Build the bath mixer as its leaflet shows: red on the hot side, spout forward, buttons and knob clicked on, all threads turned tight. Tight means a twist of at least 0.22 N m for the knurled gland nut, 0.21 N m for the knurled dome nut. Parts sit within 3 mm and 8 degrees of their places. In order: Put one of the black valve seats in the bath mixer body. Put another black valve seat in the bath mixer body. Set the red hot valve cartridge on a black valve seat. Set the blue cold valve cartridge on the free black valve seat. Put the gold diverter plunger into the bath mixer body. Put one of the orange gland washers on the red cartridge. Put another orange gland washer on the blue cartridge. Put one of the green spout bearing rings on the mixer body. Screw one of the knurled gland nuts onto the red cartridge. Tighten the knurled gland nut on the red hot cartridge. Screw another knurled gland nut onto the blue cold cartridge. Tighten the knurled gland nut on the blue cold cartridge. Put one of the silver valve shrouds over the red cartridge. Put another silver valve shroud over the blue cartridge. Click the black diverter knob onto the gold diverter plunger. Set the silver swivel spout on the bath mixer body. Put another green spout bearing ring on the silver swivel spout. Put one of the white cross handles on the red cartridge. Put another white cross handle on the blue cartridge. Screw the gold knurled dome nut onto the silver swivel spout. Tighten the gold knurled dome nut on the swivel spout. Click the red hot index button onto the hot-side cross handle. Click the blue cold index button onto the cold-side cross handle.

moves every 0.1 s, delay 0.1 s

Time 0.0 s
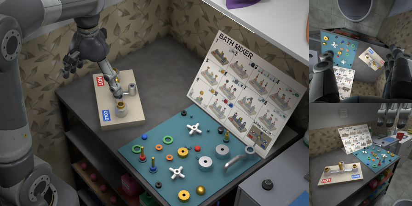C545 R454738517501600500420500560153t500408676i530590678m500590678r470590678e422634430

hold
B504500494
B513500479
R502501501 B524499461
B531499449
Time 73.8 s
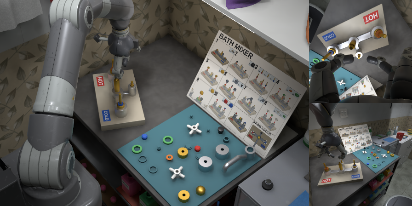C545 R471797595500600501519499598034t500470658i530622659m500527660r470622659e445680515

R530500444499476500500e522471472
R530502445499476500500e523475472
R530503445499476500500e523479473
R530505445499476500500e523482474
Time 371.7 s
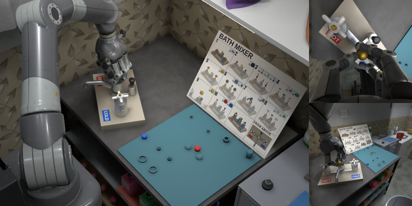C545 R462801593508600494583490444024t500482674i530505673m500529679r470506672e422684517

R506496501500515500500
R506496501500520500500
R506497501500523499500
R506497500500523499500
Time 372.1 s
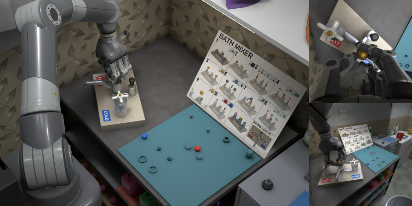C545 R462801593506600493570490430024t500482674i530505673m500529679r470505672e422685518

R505496499500517500500
R504497498500511500500
R505497499500509499500
R505497499500509499500
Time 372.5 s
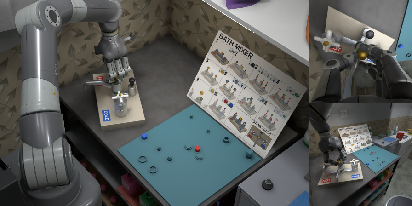C545 R462801593505599491550490414024t500482675i530505673m500529679r470505672e421688519

R506497499500509500500
R506497499500510500500m500471489
R508497499500515499500i500499499
R508497499500519499500m500470489
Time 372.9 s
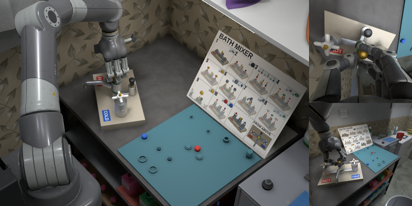C545 R462801593503599490540490409023t500482674i530505673m500529679r470505672e421689520

R508496499500513499500
R509496498500506499500i500502501
hold
hold
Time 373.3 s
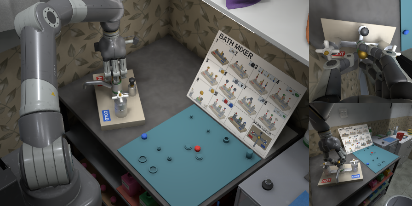C545 R461801594502600490524490403023t500483674i530503671m500529679r470505672e420690520

R501499499500500500500
hold
hold
hold
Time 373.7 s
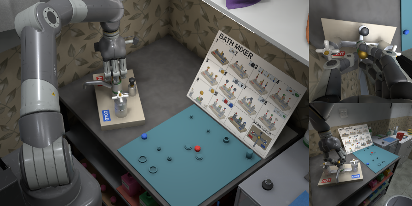C545 R461801594501600491524491403023t500483674i530504672m500529679r470505672e420690520

R500500500500500500500t500521490m500469488
hold
Rt500522490i500499501m500467487r500498500
hold
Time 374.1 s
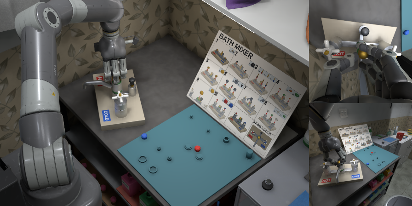C545 R461801594501600491525491404022t500484674i530504672m500529679r470505672e420690520

Rt500516493m500477492r500499500
Rt500505499i500500499m500493499r500501500
Rt500499500i500502500m500501500r500502500
R500500499t500498500i500503500m500502500r500504500
Rt500497499i500504500m500502499r500505500
Rt500495499i500507501m500503499r500507501
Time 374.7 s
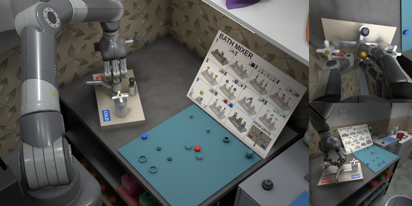C545 R461801594501600491525491404028t500481675i530505671m500532680r470507672e420690520

Rt500487501i500520505m500507499r500517504
Ri500525506m500504499r500517504
Rt500492501i500528506m500499499r500514504
Ri500515503m500495499r500508502
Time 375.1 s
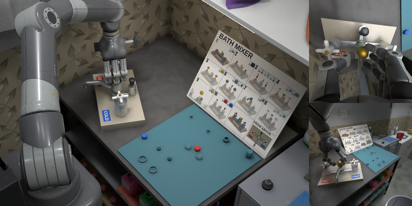C545 R461801594501600491524491404043t500471675i530525676m500537679r470523676e420690520

R501498500i500502501m500494500
R502493500500501499500i500496500m500495500r500503501
R502487499500502499500i500495500
R501481499
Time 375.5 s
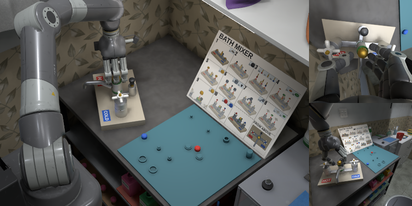C545 R462799594502600491523490403039t500469675i530532678m500531678r470529678e420690520

R501479500t500499500
R501484500
R500491499
R500496500
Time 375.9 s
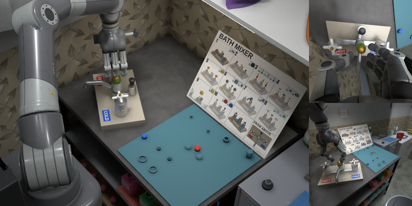C545 R462791593502600491523490403039t500468676i530530678m500530678r470529678e420685518

R499498501
hold
hold
Rt500499501i500501500m500501500r500502500
Rt500490504i500517504m500510503r500517504
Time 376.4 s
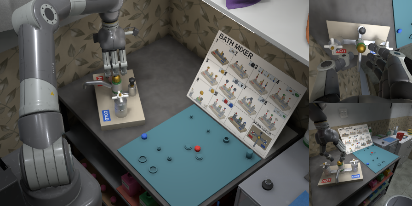C545 R462791594502600490523490403039t500468676i530530678m500530678r470530678e420685518

Rt500469506i500541504m500530505r500541505
Rt500451502i500573490m500547502r500572490
Rt500453498i500573477m500548497r500573477
Rt500470495i500550477m500531494r500550476
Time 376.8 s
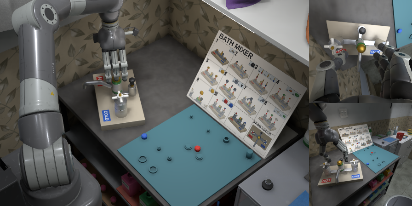C545 R462791594502600490523490403095t500441682i530573682m500559684r470573683e420685518

R501500499t500483495i500521487m500514496r500522485
Rt500490496i500509493r500509492
Rt500494498
R501499499t500502499m500495500
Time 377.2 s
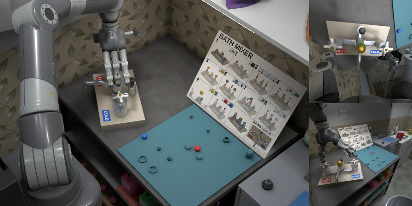C545 R462791594502600490523490403153t500410677i530622659m500590678r470622659e420685518

R506498494502499500500t500511500m500488500
R514498488504497501500t500511500i500501499m500489500
R527502477505490502500t500510499m500490499
R537507469505482502500t500508499m500490499
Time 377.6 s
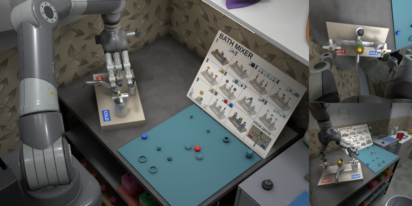C545 R465790591502600493525493403139t500417677i530624657m500579679r470625657e420682516

R539509468504475501500t500507499m500489499
R536510470502469501500t500506500m500488500
R534511471501467501500t500507500m500487500
R535512471500467500500t500508500m500487500
